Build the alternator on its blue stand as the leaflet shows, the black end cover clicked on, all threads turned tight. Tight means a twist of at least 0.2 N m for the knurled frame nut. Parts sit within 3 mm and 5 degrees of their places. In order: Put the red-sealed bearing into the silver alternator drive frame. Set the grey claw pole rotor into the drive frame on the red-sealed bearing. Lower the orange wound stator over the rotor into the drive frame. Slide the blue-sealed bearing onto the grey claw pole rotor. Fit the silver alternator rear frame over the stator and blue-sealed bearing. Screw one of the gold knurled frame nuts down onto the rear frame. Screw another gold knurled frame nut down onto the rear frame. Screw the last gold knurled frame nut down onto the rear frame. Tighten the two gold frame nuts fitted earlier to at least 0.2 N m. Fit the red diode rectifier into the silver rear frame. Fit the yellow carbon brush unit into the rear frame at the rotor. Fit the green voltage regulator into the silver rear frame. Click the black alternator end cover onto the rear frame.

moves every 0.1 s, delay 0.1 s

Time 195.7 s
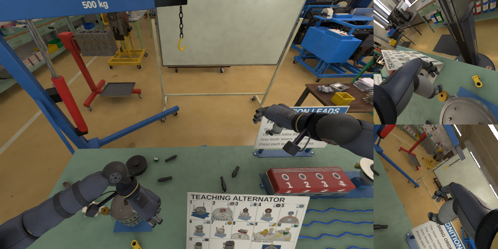C546 R570598341506592540447469579039t515520624i524574626m506574626r490540566l479539560e636553245 L464653281500600500417500556029t517471623i524426626m506426625r490460566l478461560e383606250

L491502502t500515502
L491502504t498516501
L492502505t496517501
L493502507t493517501
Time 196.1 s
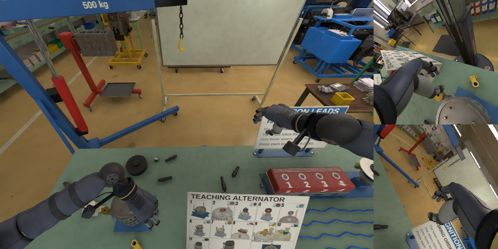C546 R571598341506592540447469579039t515520624i524574626m506574626r490540566l479539560e636553246 L461653280500600500417500556033t522474624i524426626m506426625r490460566l478461560e382605249

L495501509t491514500
L497500509t490508500
L499500508t490502499
L501500506t494496499
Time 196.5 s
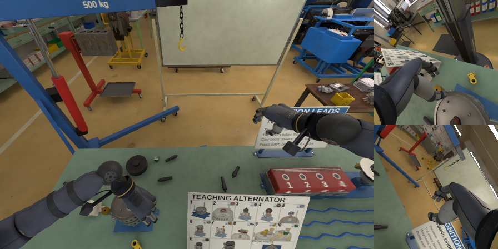C546 R571598341506592540447469579039t515520624i524574626m506574626r490540566l479539560e637553245 L460654282500600500417500556050t516492625i524426626m506426625r490460566l478461560e382604249

L502500505t497494500
L502500504t499492500
L503500503t500491500
L504500502t502490500
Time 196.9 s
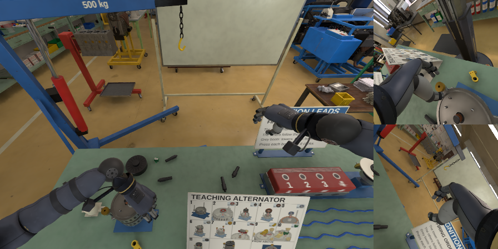C546 R571598341506592540447469579039t515520624i524574626m506574626r490540566l479539560e636553245 L460654285500600500417500556048t511489624i524426626m506426625r490460566l478461560e383605251

L506500502t503490500
L507500501t503489499
L507500499t503488499
L506500497t503488499
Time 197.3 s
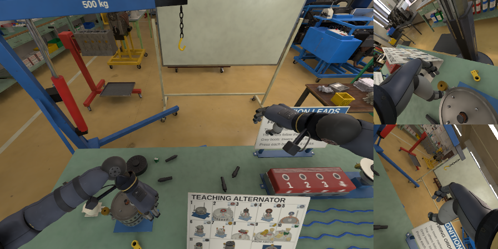C546 R571598341506592540447469579039t515520624i524574626m506574626r490540566l479539560e637553245 L462654286499600500417500556045t512486625i524426626m506426625r490460566l478461560e385606252

L506499495t504488499
L505499494t506488499
L504500493t507489499
L502500491t508491499
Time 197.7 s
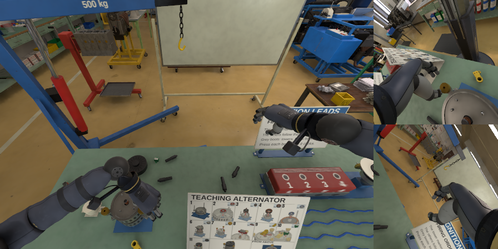C546 R571598341506592540447469579039t515520624i524574626m506574626r490540566l479539560e636553245 L464654285500600500417500556039t510480624i524426626m506426625r490460566l478461560e385607252

L501500491t508495499
L499501492t509499500
L497501493t507503501
L495501494t506506501
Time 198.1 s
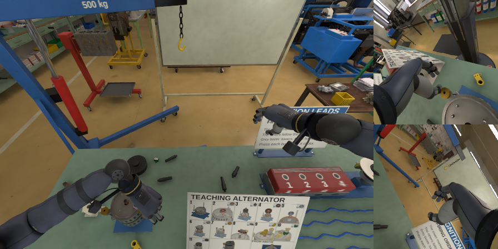C546 R571598341506592540447469579039t515520624i524574626m506574626r490540566l479539560e636553245 L465654283500600500417500556029t515470623i524426626m506426625r490460566l478461560e385607252

L494501495t504508501
L493502497t503510502
L492502498t501512502
L492502500t500513502
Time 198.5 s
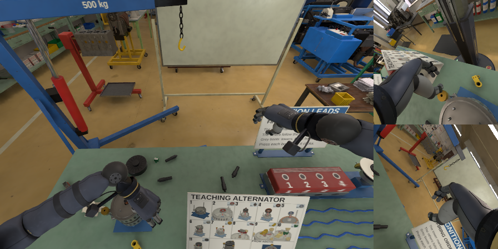C546 R571598341506592540447469579039t515520624i524574626m506574626r490540566l479539560e636553245 L464653281500600500417500556029t519471623i524426626m506426625r490460566l478461560e384606250

L491502502t499514502
L491502503t497516502
L492502505t495517502
L493502507t493517501
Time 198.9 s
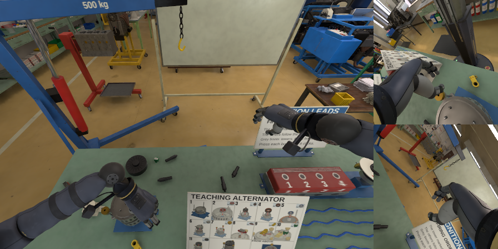C546 R571598341506592540447469579039t515520624i524574626m506574626r490540566l479539560e636553246 L461654280500600499417500556032t522473624i524426626m506426625r490460566l478461560e382605249

L495501509t491515500
L497501509t490510500
L499500509t489504500
L501499507t491499500
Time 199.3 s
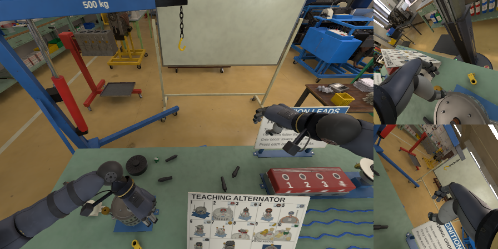C546 R571598341506592540447469579039t515520624i524574626m506574626r490540566l479539560e637553245 L460654282500600499417500556049t518491625i524426626m506426625r490460566l478461560e382604249

L502499505t495495499
L501500503t499493499
Lt501492499
Lt502491500
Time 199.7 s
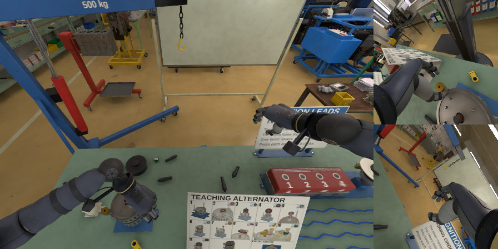C546 R571598341506592540447469579039t515520624i524574626m506574626r490540566l479539560e636553245 L460654284500600500417500556048t510490624i524426626m506426625r490460566l478461560e383605250

Lt502490500
Lt503489500
L502500499t503488499
L504500500t504488499
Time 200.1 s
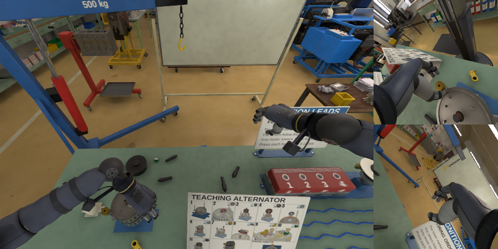C546 R571598341506592540447469579039t515520624i524574626m506574626r490540566l479539560e637553245 L460654285500600500417500556045t511487625i524426626m506426625r490460566l478461560e383605250

L506500501t504487499
L507500500t503486499
L507500499t503485498
L508500497t503484498
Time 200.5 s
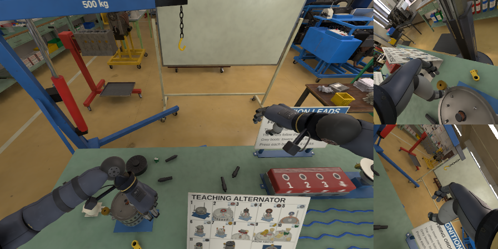C546 R571598341506592540447469579039t515520624i524574626m506574626r490540566l479539560e637553245 L461654286499600500417499556044t514485625i524426626m506426625r490460566l478461560e384605251

L508500496t505484498
L506499494t506485498
L504499492t507488498
L503500491t508492499
